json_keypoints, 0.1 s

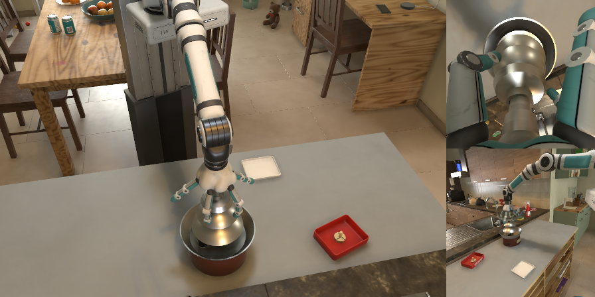R 751 -186 239, 2 0 -100, 97 -24 2, 111, tips 0 -64 147, 113 -37 129, 37 51 147, -37 51 147, -113 -36 129. Base. Camera 1384 -542 1096, -64 38 -67, 51 86 0
{"arm": {"points": [748.5, -185.5, 358.7, 687.0, -170.2, 237.6, 814.0, -201.9, 239.9], "thumb": [0.0, -63.7, 146.6], "index": [112.9, -36.9, 129.0], "middle": [37.3, 51.2, 147.0], "ring": [-37.3, 51.2, 146.7], "little": [-112.7, -36.3, 129.2]}, "base": [0.0, 0.0, 0.000]}

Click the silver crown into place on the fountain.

{"arm": {"points": [746.1, -184.4, 343.7, 682.4, -168.8, 223.7, 809.8, -200.5, 223.7], "thumb": [0.0, -63.1, 146.6], "index": [112.3, -36.7, 129.4], "middle": [37.1, 51.1, 147.0], "ring": [-37.3, 51.1, 146.7], "little": [-112.0, -36.1, 129.9]}, "base": [0.2, 0.1, 0.000]}
